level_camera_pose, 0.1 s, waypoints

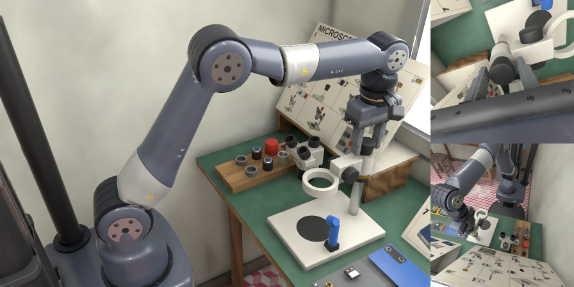R 314 531 725, 0 100 1, -92 0 -39, 46. Base. Camera 766, -3 57 82, 100 6 0
R578633431500600501408500461046 B500500500

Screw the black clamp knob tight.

R578633431500600501435500424046
